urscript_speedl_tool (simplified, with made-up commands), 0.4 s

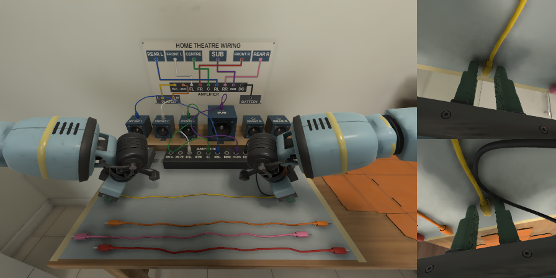R 246 413 269, 56 83 0, 0 0 100, 23. L -300 413 271, -57 82 0, 0 0 -100, 23. Base. Head 0 37. Camera 430, 0 60 80, 100 0 0

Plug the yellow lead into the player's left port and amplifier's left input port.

right: speedl(in_tool([0.000, 0.000, -0.004, 0.00, 0.00, 0.00]), a=5)
right: rq_move(255)
left: speedl(in_tool([0.000, 0.000, 0.000, 0.00, 0.00, 0.00]), a=5)
left: rq_move(255)
set_base([0.000, 0.000, 0.000])
set_head([0.00, 0.00])
